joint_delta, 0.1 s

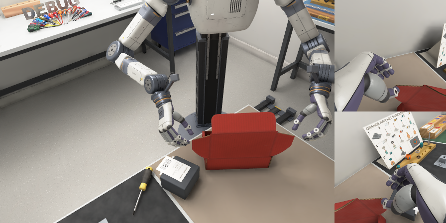R joints 12 47 -26 110 27 -40 87, 582 -216 205, 36 68 -64, 88 -47 0, 30, tips 15 24 124, 21 69 125, 4 69 126, -12 70 122, -27 72 110. L joints 16 34 -23 105 34 -45 66, 605 166 205, 27 -70 -66, -94 -34 -3, 30, tips 15 -24 125, 21 -70 125, 4 -69 125, -12 -70 122, -27 -71 110. Torso joints 716. Base. Camera 1159 -273 864, -74 -1 -68, 6 100 -7

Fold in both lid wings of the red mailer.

R499500500501499500500501t500499501i500500500m500500500l500500500 L505494500485515507500499t500500500i500500500m500501500l500500500 B500500500
